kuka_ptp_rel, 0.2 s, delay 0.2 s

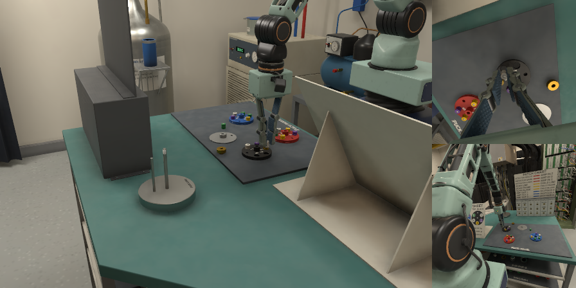R joints -3 41 5 99 -5 41 -77, 541 59 66, 0 -1 -100, 100 -4 0, 13. Torso joints 446. Base. Camera 1083 847 470, -40 -82 -41, -90 44 0

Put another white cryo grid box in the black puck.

PTP_REL {A1 -0.15, A2 1.07, A3 -0.09, A4 0.30, A5 -0.17, A6 -1.41, A7 0.25}
GRIP(7.8)
